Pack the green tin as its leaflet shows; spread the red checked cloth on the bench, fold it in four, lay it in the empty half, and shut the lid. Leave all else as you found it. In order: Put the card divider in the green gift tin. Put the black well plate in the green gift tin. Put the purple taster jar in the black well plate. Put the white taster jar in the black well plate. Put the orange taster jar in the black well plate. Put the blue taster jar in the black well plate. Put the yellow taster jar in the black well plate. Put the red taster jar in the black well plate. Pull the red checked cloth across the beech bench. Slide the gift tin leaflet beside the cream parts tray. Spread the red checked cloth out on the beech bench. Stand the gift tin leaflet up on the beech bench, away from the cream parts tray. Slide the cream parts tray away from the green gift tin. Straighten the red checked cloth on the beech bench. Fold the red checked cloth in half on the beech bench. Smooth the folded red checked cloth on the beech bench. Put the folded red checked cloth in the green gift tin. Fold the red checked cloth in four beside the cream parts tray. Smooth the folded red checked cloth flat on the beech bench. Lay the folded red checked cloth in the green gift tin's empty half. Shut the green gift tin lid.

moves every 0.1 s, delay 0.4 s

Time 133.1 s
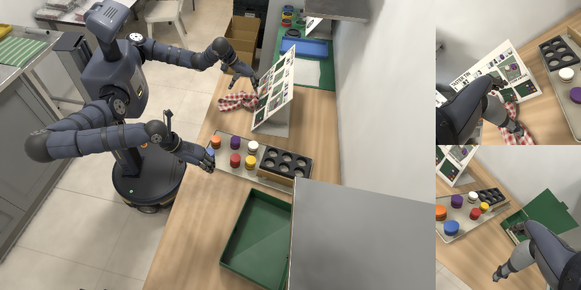C554 R479692372500600500600500495096t515488623i521606624m504606625r487607622l472604602e376642355 L528691474500600500400500505096t515512623i521394624m504394625r487393622l472396602e476695529

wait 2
Ri501500500r500489501l500498501
Ri502500500m501500500r500458494l502476507
Ri502500500m502500500r502437467l506446496
Rr503450448l507440468
Rl505462455
Rl501489465
Rl500500486
Rt500501500i500498501m500499500r500501495l500501494 Lt500499500i500501500m500501500r500501500
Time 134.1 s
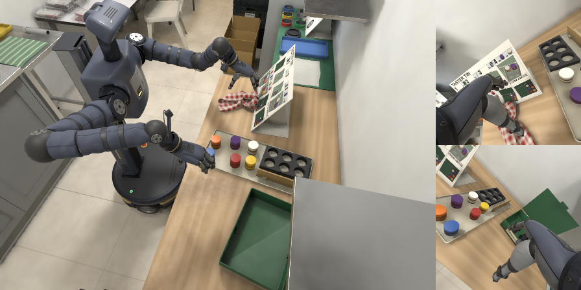C554 R479692372500600500600500495096t515488623i523605624m505606625r488561613l474576609e376642355 L528691474500600500400500505096t515512623i521394624m504394625r487393622l472396602e476695529

Rt500509501i500488501m500491500 L497500507t500491501i500509501m500509500r500509500l500507504
Rt500511501i500486501m500488500 L493501518t500488501i500513501m500512500r500512500l500509505e502502521
Rt500515501i501489500m500488500 L488503531t500485501i500514501m500512500r500512500l501509504e502502540
Rt500513500i501490499m500488500 L483503544t500487500i500512500m500512500r500512500l501510504e500501554
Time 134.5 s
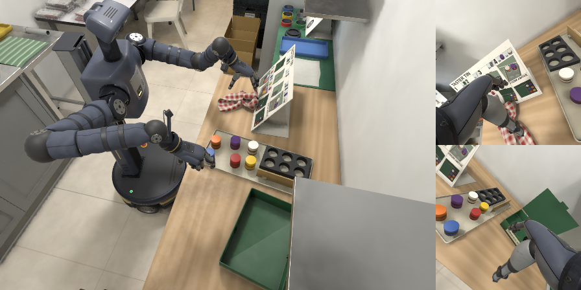C554 R479692372500600500600500495096t515488623i523606624m506606625r490539571l478538563e376642355 L528691474500600500400500505096t515512623i521394624m504394625r487393622l472396602e476695529

Rt500513500i500489500m500488500 L479504551t500488500i500511500m500512500r500512500l500508502e496500561
Rt500514500i500488500m501488500 L478504552t500487500i500511500m500512500r500512500l500513501e492499561
Rt500512500i500488500m501488500 L479504552t500489500i500510500m500512500r500512500l500512500e487498560
Rt500510500i500488500m500488500 L479504552t500496500i500502500m500501500r500506500l500506500e482494561
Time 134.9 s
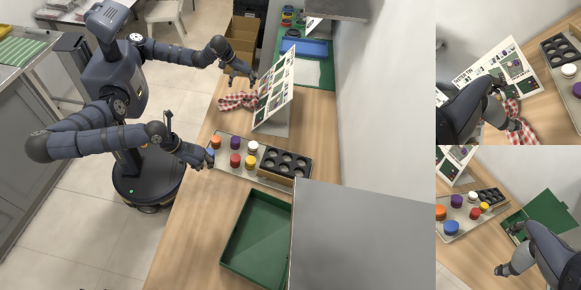C554 R479692372500600500600500495078t515500624i523591626m506594625r490540566l478539560e376642355 L525691481500600500400500504078t515500624i521408626m504405625r488405622l472404607e476696538

Rt500509500i500488500m500488500 L479504552t501486498i500507499m500503499r500505500l500503500e476488563
Rt500509500i500493500m500488500 L478504552t500501500i500502500m500501500l500502500e469483565
Rt500509500i500494500m500495500 L478503552t500491498i500508499m500506499e461478565
Rt500503500m500496500 L479503552t499504500i500499500m500503500e455480560
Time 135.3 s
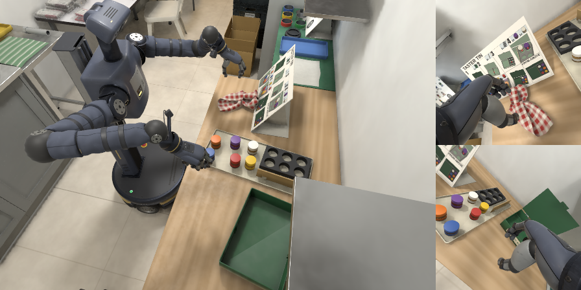C554 R479692372500600500600500495047t515516624i524577625m507579625r490540566l478539560e376642355 L516693503501600500400501504047t515484625i521422626m504421625r488420622l473420609e473696563

Ri500499500 L479503552e452488551
Rt500504499i500497499m500496499r500500499l500501499 L479505552t500505501
Rt500501500i500499500m500499500r500500499l500501500 L479504552
Rt500504499i500498499m500498499l500500499 L479504551
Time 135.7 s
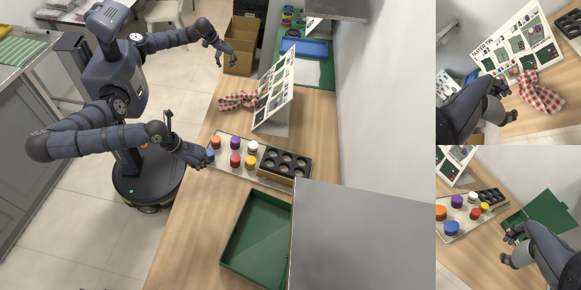C554 R479692372500600500600500495023t515527625i524566625m507565625r490540566l478539560e376642355 L507695525501600500400501504037t515478624i521427625m504424625r488425622l472423609e460690591

Rt500500501i500501500m500501500r500500501l501500500 L482503543
L486502532
L492501519
L498501508
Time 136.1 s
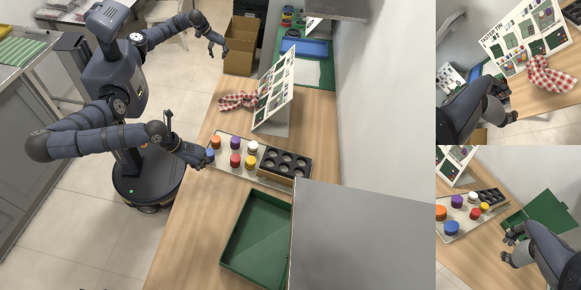C554 R479692372500600500600500495017t515530624i524562625m506562625r490540566l478539559e376642355 L498697547500600500400500505040t515481624i521426625m504425625r488425622l472423609e438686610

Rt500500499
hold
hold
hold
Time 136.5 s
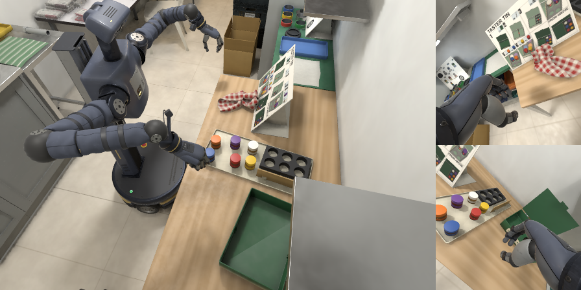C554 R479692372500600500600500495018t515530625i524563625m506563625r490540566l479539559e376642355 L492698561500600500400500505040t515481624i521426625m504425625r488425622l472423609e420683619

R500500499
R502501497501499499500e501508496
R503503496e501516492
R504505494502498499500e503520491
R506506493503497499500e505524489
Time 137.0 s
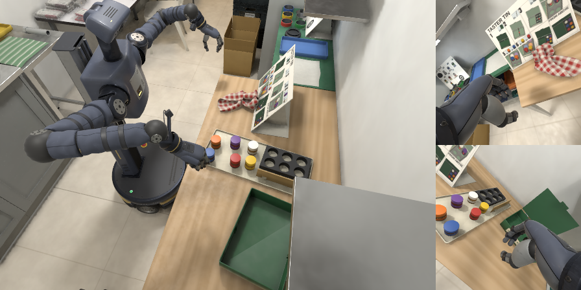C554 R479692372500600500600500495018t515530624i524563625m506563625r490540566l479539559e376642355 L492698562500600500400500505040t515481624i521426625m504425625r488425622l472423609e419683619

R508508494503496499500e508529488
R510510495503496499500e512532488
R513513496503495499500e514537488
R515515498504494498500e517542489
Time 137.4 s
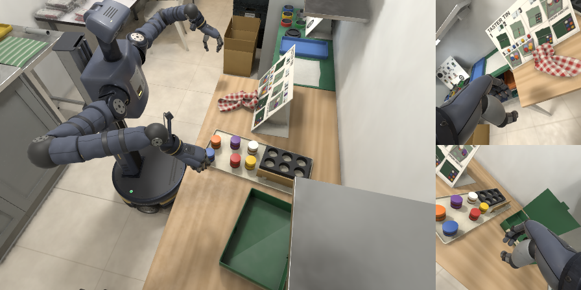C554 R480693370501600502600499497018t515530624i524563625m506563625r490540566l479539559e377647353 L492698562500600500400500505040t515481624i521426625m504425625r488425622l472423609e419683619

R518517502504492498500e521545491
R521518507503491499500
R524519512503490500500
R527519518503489500500e538543502
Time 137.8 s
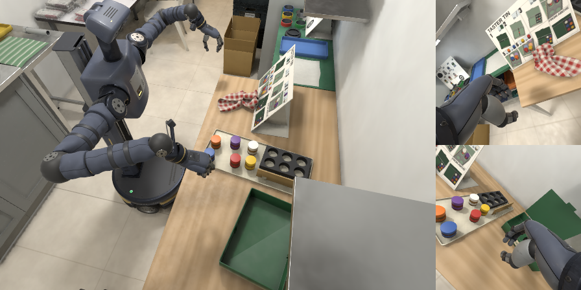C554 R484697368502600507600497503018t515530624i524563625m506563625r490540566l479539559e382661347 L492698562500600500400500505040t515481624i521426625m504425625r488425622l472423609e419683619

R529518524502487499500 L500500500
R530516531501485499500
R530514537501485499500
R530510542500484499500
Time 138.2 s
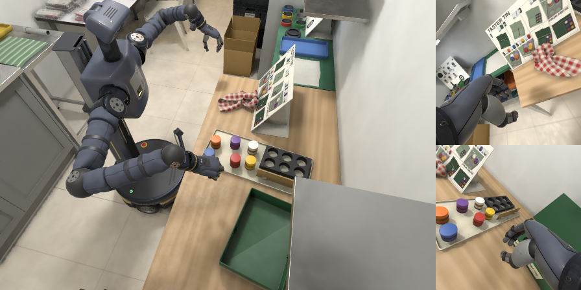C554 R493705371502599513599495516018t515530624i524563625m506563625r490540566l479539559e393680345 L492698562500600500400500505040t515481624i521426625m504425625r488425622l472423609e419683619

R529507546499483499500
R527503549498483499500
R524500551497483499500e547513530
R521497552497483498500e545510533
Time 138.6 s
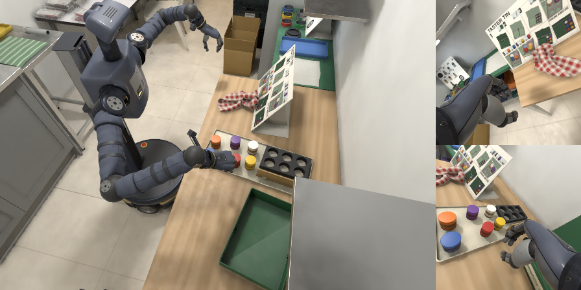C554 R506712384500599516593494536018t515530624i524563625m506563625r490540566l479539559e412696350 L492698562500600500400500505040t515481624i521426625m504425625r488425622l472423609e419683619

R518495551496483498500e540505533
R515493548496484498500e536499532
R511492545496486498500e531498530
R508492540496488498500e526497527
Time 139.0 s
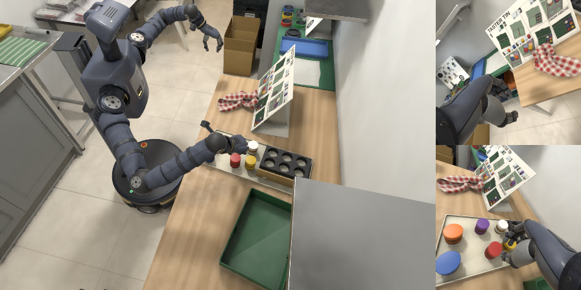C554 R517714404497599513581494559018t515530624i524563625m506563625r490540566l479539559e433703361 L492698562500600500400500504040t515481624i521426625m504425625r488425622l472423609e419683619

R506493535496489498500e522496525
R504493529496491498500e517495521
R502494523497493498500e513495516
R501495515498495499500e508497511
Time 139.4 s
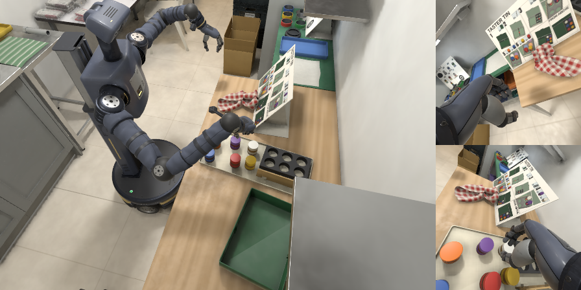C554 R524712425497600507564496576018t515530624i524563625m506563625r490540566l479539559e449704375 L492698562500600500400500504040t515481624i521426625m504425625r488425622l472423609e419683619

R501498508
R500499503500499500500
hold
hold
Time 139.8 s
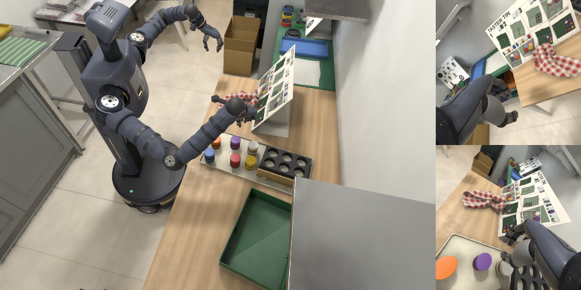C554 R526709438500600501553500585018t515530624i524563625m506563625r490540566l479539559e457702384 L492698562500600500400500505040t515481624i521426625m504425625r488425622l472423609e419683619

R500500500
B499500499
B493500491
B482500475
R497499498 B470501457
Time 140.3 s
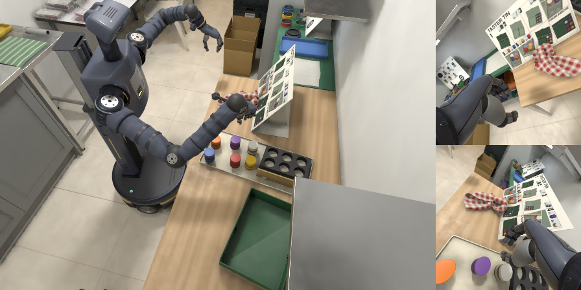C554 R526708440500600500551500586018t515530624i524563625m506563625r490540566l479539559e458702386 L492698562500600500400500505040t515481624i521426625m504425625r488425622l472423609e419683619

L496497498 B459502443
R496498497 L497498497 B453503436
B450503433
B452503436
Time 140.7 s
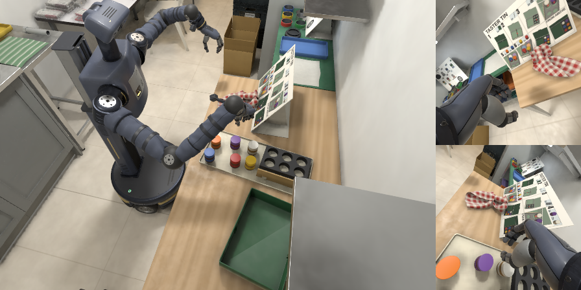C554 R522709436499600500553501585018t515530624i524563625m506563625r490540566l479539559e452702384 L492699559500600500400500507040t515481624i521426625m504425625r488425622l472423609e420683618

B458502444
B467501457
B479501472
R504501501 L503501501 B491500487
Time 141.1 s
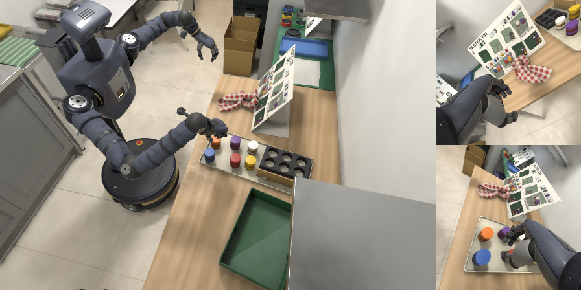C554 R491708412500600500568500573018t515530624i524563625m506563625r490540566l479539559e413702374 L483698538500600500403500526040t515481624i521426625m504425625r488425622l472423609e425683610

L503501502 B499500494
B501500489
R500500500 B501500478
L498499498 B500500467
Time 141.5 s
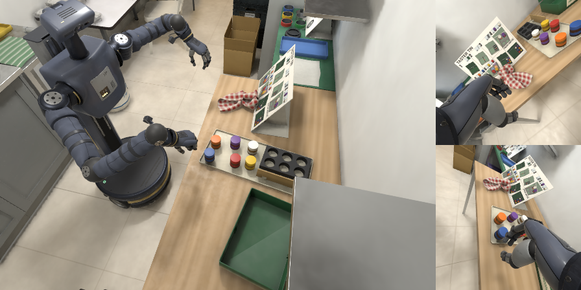C554 R465708399500600500577500563018t515530624i524563625m506563625r490540566l479539559e383702371 L474698525500600500408500538040t515481624i521426625m504425625r488425622l472423609e427683603

B500500459
B500500451
R500500499 B500500445
R499500499 L500500499 B500500438
